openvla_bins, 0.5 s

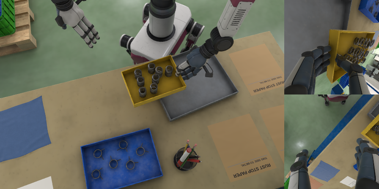R -253 -244 863, 4 39 92, 87 45 -22, 126, tips 0 -75 145, 23 74 147, 0 74 147, -23 74 147. L 169 -91 960, -53 49 69, -78 5 -63, 5, tips 0 13 144, 23 -10 146, 0 -10 146, -23 -10 147. Camera 1764, -4 -39 -92

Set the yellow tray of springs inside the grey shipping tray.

128 128 128 128 128 128 255 128 128 128 128 128 128 128 128 128 128 128 128 208 117 133 128 127 123 0 128 128 128 128 128 128 128 128 128 128 128 128
